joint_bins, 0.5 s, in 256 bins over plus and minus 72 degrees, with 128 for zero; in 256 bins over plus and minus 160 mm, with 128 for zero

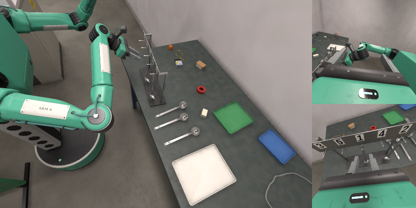R joints 80 30 -70 110 -145 98 74, 682 -112 271, 78 -11 -62, -14 -99 0, 32. L joints 68 24 -23 91 -57 78 -27, 574 73 499, -20 -98 -7, -97 20 11, 110. Torso joints 636. Base. Camera 501 -713 773, 27 47 -84, 92 -38 8

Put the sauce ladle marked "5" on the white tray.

128 128 128 128 128 128 128 67 128 128 128 128 128 128 128 255 128 128 128 128
